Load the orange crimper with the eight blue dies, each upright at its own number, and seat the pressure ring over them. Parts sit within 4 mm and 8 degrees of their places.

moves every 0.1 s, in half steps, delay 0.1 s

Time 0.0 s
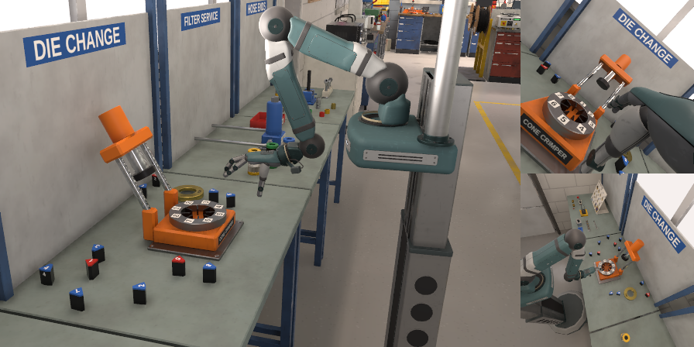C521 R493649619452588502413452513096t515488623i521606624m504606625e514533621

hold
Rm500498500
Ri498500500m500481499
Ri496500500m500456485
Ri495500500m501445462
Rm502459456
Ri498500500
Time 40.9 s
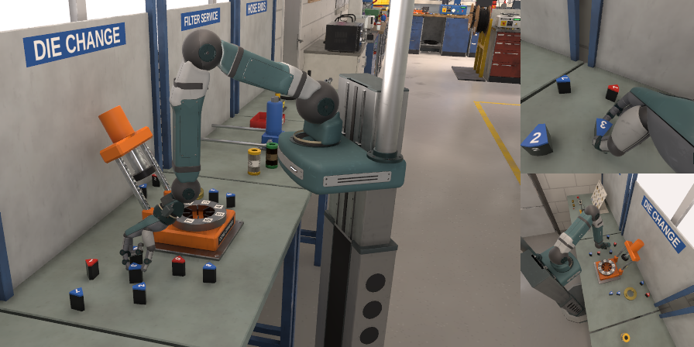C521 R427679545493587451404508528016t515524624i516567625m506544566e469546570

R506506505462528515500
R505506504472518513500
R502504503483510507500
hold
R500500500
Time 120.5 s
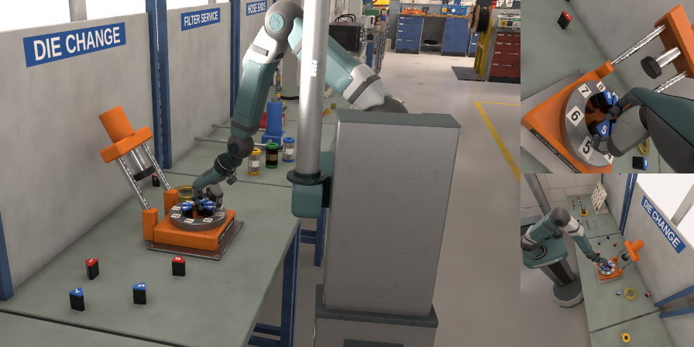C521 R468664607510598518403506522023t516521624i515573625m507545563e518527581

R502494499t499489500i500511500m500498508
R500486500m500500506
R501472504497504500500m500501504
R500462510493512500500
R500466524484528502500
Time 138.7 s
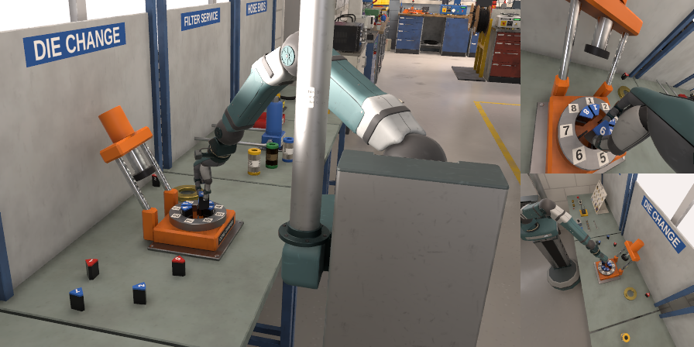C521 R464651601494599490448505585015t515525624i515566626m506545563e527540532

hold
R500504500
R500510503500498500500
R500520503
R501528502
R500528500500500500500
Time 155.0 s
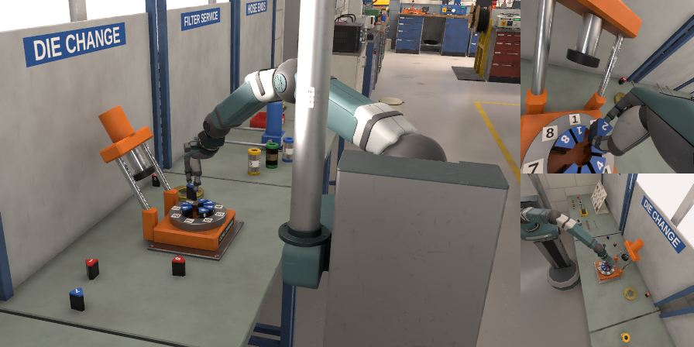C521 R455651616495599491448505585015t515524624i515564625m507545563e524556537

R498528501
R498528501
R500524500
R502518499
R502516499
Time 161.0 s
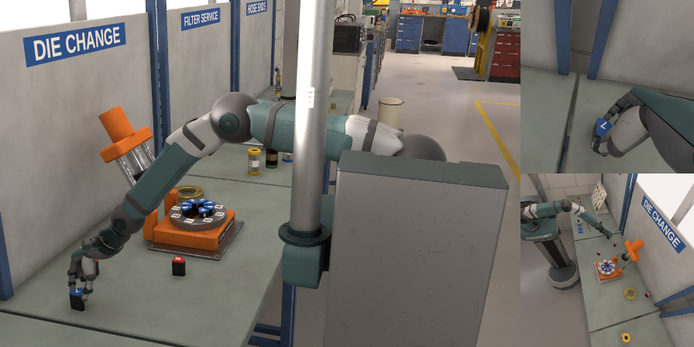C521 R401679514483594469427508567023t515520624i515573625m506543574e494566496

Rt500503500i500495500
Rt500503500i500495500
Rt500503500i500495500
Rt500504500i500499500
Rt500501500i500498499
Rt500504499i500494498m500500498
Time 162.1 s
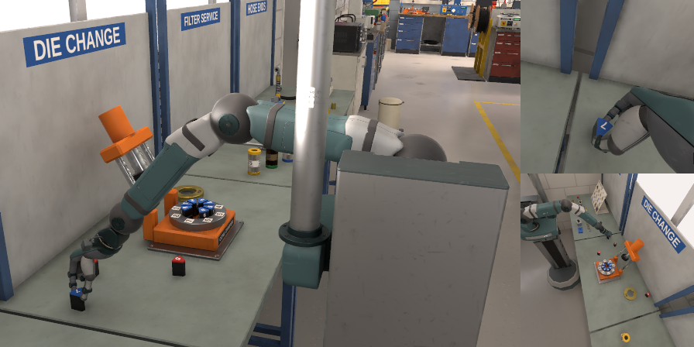C521 R401679514487595472423508563016t515525624i515567625m506543571e494567496

R495500494529450482500m500500497
R495500494533444484500
R495500494533442488500t500506499m500500497
R497500492534442493500
R501500492535442494500
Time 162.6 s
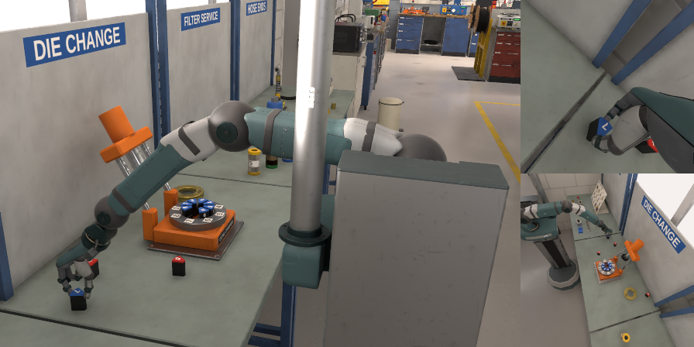C521 R401679513507600496404508527016t515524624i516567625m506544567e493570494

R501500492536442499500
R503502490538444502500
R506502491539446506500
R507502493541448509500
R507504493543450516500
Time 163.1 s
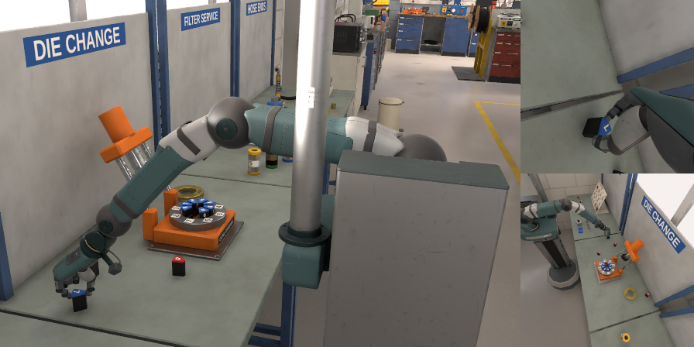C521 R401679513496593537404508472016t515525624i515567625m506544565e493568491

R508504494544454520500
R506504495537466517500
R506504498528478514500
R504502499514488509500
hold
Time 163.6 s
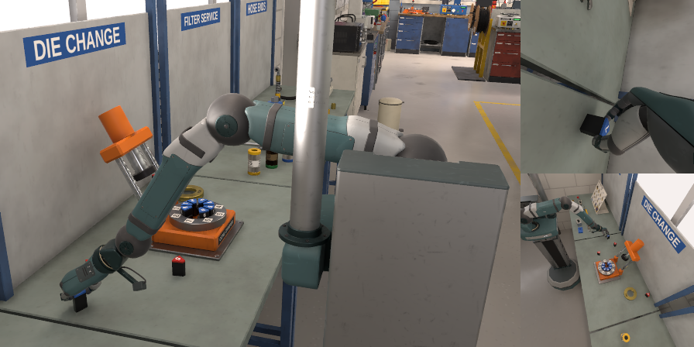C521 R401680512468574560417508445016t515525624i515567625m506544565e493565489

hold
Rt501508498i501493498m500501500
Rt501514497i501488497
R500496500t501518495i502483495m500501499
R500490500
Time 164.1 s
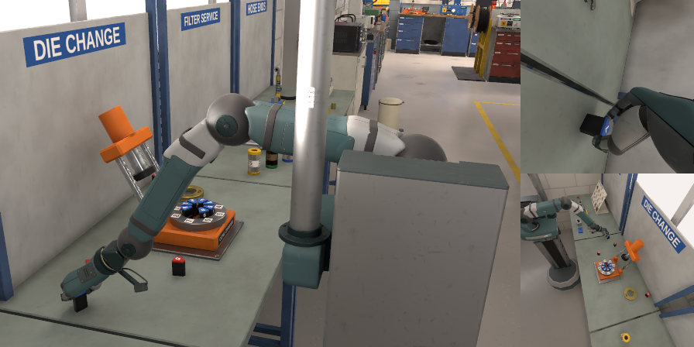C521 R401680512467573560417508445015t515525624i515566625m506544565e492565489

R500476500t502518495i503482495m500501498
R501458502
R504436505500500500500t501518495
R503418510500502500500
R506406518
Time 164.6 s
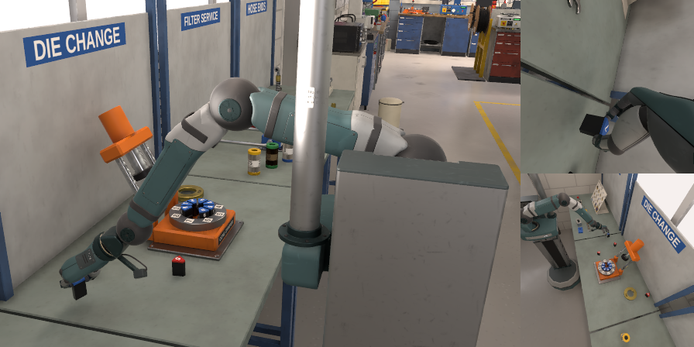C521 R401669513467573560417508445015t515526624i516566625m506545563e494558489

R509398526500504500500
R510390535500506500500
R511386539499506498500
R512386541499506498500
R515388541500508500500
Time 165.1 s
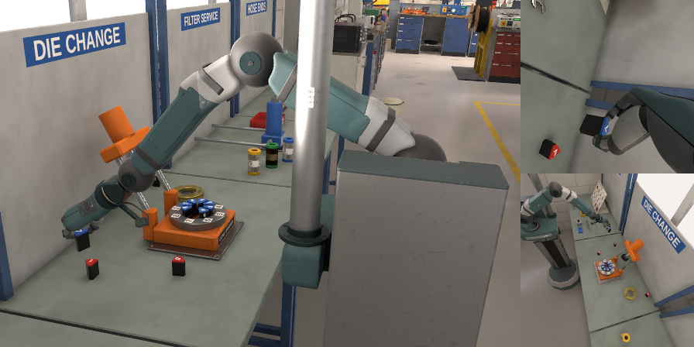C521 R404640521470573561414508449015t515526624i516566625m506545563e503537490

R513386542500506500500
R513386542500506500500
R512386541500506500500
R512386541500506500500
R513386542500508500500
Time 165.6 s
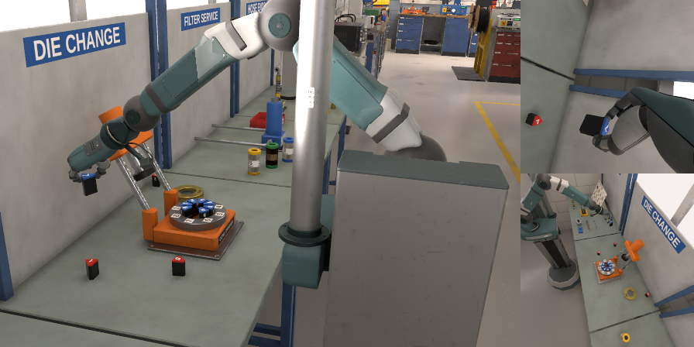C521 R407609531474573563411508454015t515526624i516566625m506545563e516521491

R514388539500508500500
R511398536500506500500
R511412532500504500500
R508436524500504500500
R506458515
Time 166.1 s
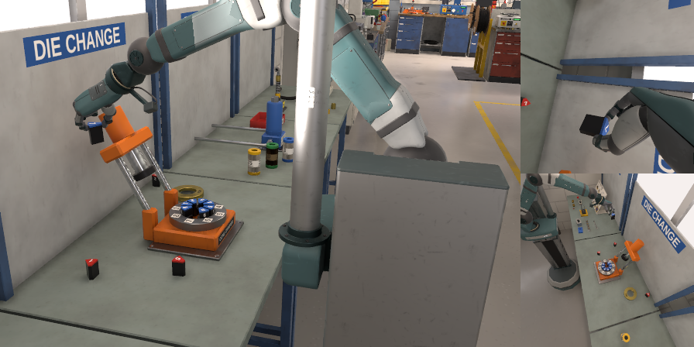C521 R410583541478573565409508459015t515526624i516566625m506545563e525513492

R504480509
hold
R501498502500500500500
hold
hold
B502500500
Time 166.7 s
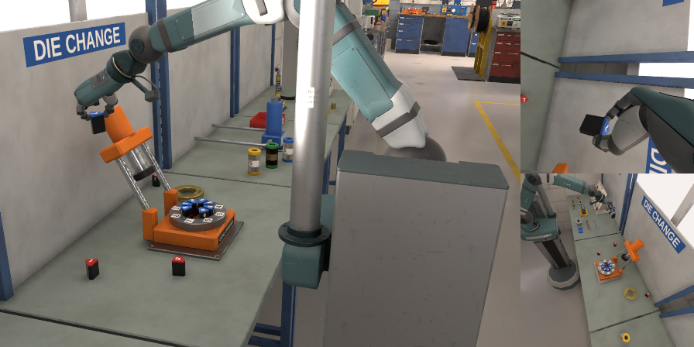C521 R411579542479573565409508460015t515526624i516566625m506545563e527512492

B507500500
B512500500
B516500500
B521500500
B526500500
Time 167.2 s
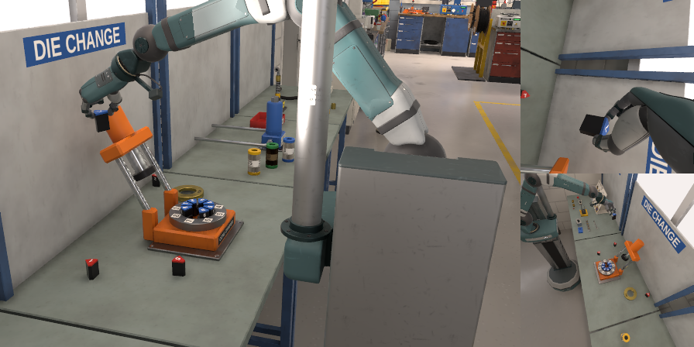C521 R412579548479573565409508460015t515526624i516566625m506545563e528512496

B530500500
B535500500
B539500500
Rt503518495 B543500500
B546500500
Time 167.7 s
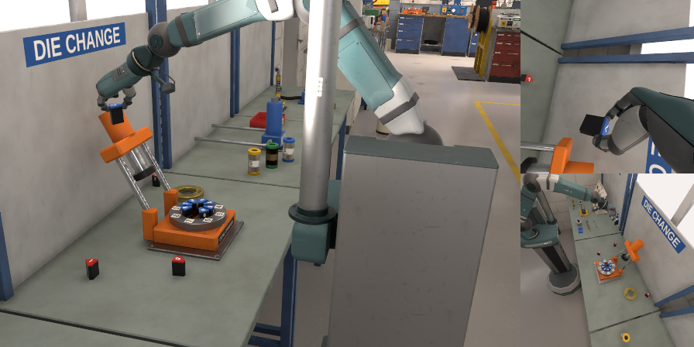C521 R417579566479573565409508460015t515526624i516566625m506545563e532512513

B550500501
B554500501
B558500500
B561500500
B563500500
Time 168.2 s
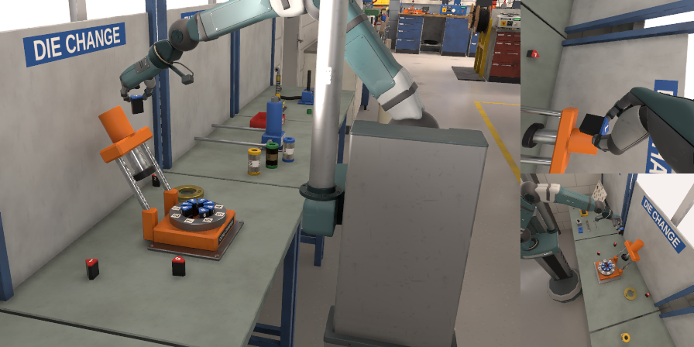C521 R423579594478573565409508460015t517526624i516566625m506545563e539512540

B565500500
B567500500
B569500501
B571500501
Rt500518495 B573500500
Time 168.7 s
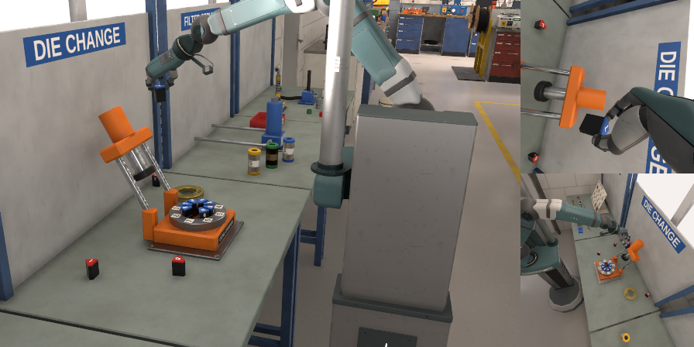C521 R432579629478573565409508460015t517526624i516566625m506545563e547512575

B574500500
B575500500
B575500500
B575500500
B574500501
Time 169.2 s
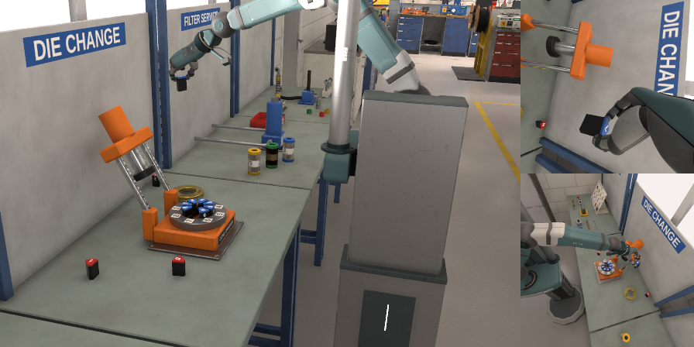C521 R441579669478573565409508460015t516526624i516566625m506545563e557512615

B574500501
B574500500
B572500500
B570500500
B569500500
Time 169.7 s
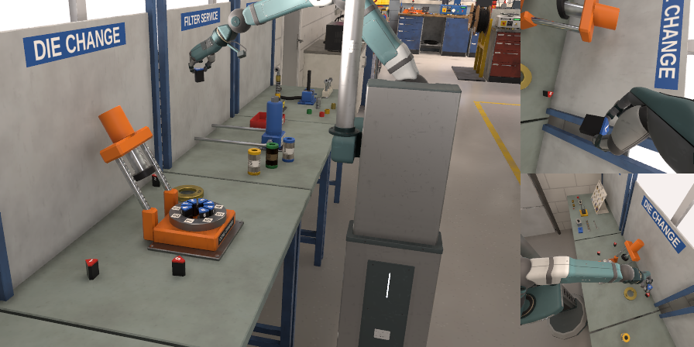C521 R450579704478573565409508460015t516526624i516566625m506545563e566512654

B567500500
B565500500
B563500501
B560500501
B556500500
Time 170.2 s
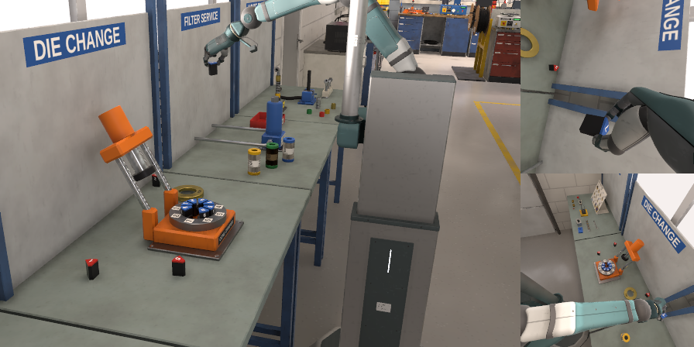C521 R459579743478573565409508460015t516526624i516566625m506545563e574512689

B553500500
R500498497 B550500500
B546500500
B541500500
B538500500
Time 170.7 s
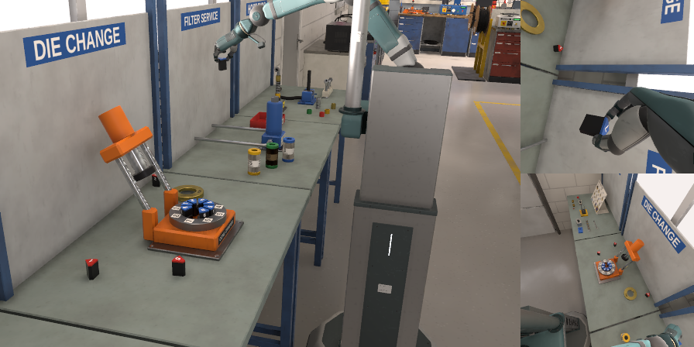C521 R465579769478573564409508460015t516526624i516566625m506545563e581512717

B534500500
B529500500
B524500500
B520500500
B515500500
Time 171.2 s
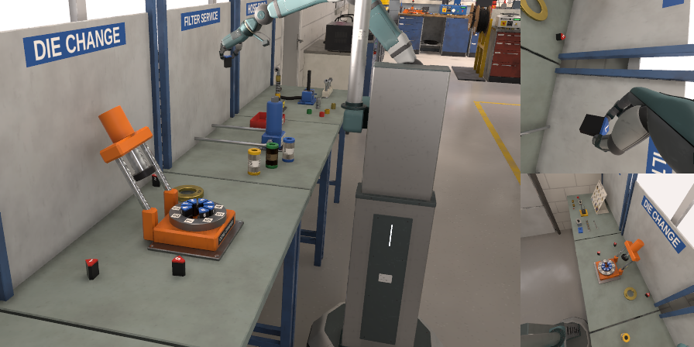C521 R469579784478573564409508460015t516526624i516566625m506545563e585512734

B511500500
B506500500
B502500502
B500500508
B500500517
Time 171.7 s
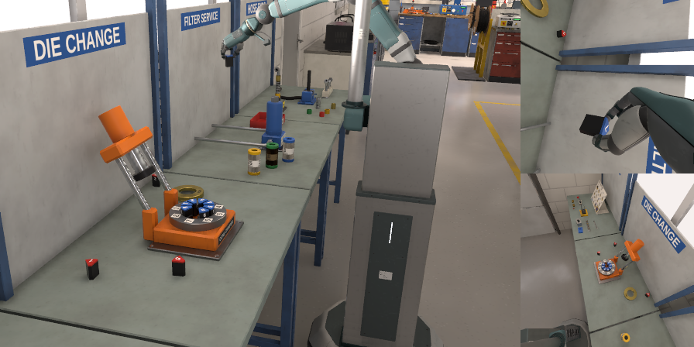C521 R469579788478573564409508459015t516526624i516566625m506545563e586512739

B500500527
R500498497 B500500536
B500500544
R500498497 B500500551
B500500558
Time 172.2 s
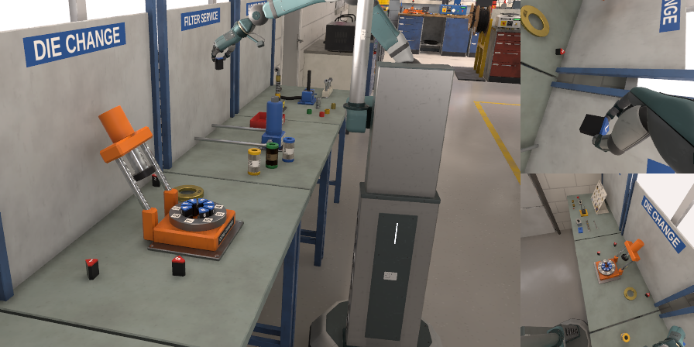C521 R460579767470573561415508448015t515526624i516566625m506545563e583512734

B500500565
R500498497 B500500570
B500500574
B500500577
B500500579
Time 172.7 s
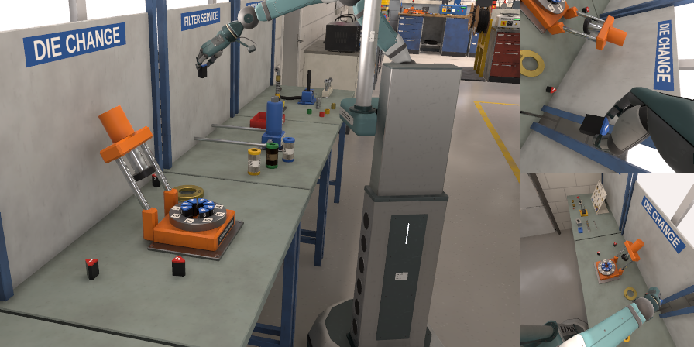C521 R450579720455573551431508428015t515526624i516566625m506545563e577512721

B500500581
B500500581
B500500580
B500500578
B500500574
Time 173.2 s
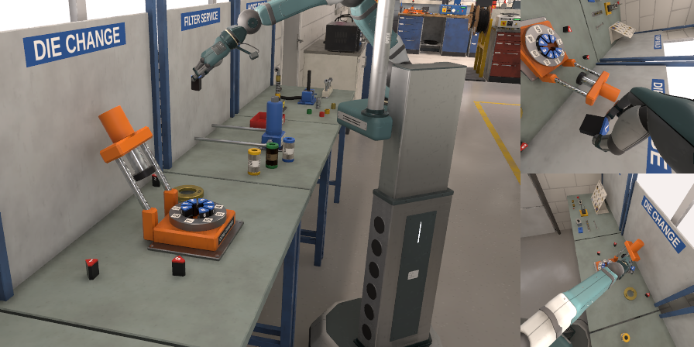C521 R454579665442573535456508410015t516526624i516566625m506545563e575512704

B500500570
B500500564
B500500558
R501498502 B500500551
B500500544
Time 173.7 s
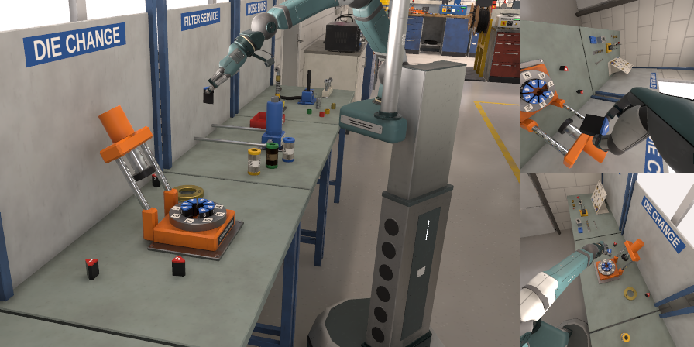C521 R470579623435573520480508402015t516526624i516566625m506545563e578512690

R501498502 B500500535
R501498502 B500500526
B500500517
R500498503 B500500508
R500498503
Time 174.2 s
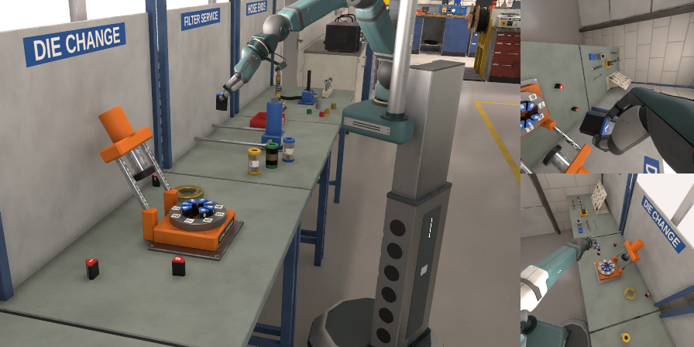C521 R479579607433573513490508401015t516526624i516566625m506545563e580512684

hold
hold
hold
R496514498
R489536498499502498500
R479566495498504497500
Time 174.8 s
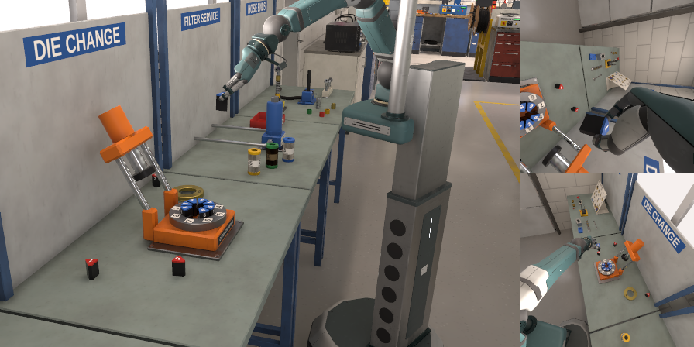C521 R479580607433573513490508401015t515526624i516566625m506545563e580513683

R473590490498506497500
R467610489498506494500
R465618489498506494500
R463622487496508495500
R463622487496508495500
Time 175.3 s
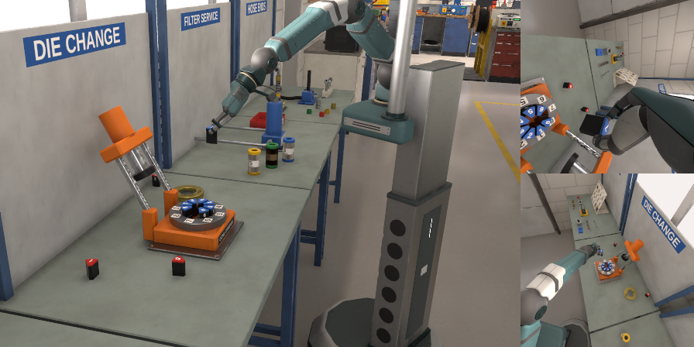C521 R471606605437576515485508401015t515526624i516566625m506545563e569525676

R463622487496506495500
R465620489496506495500
R467614489496506495500
R470600490498506497500
R479572491497504500500
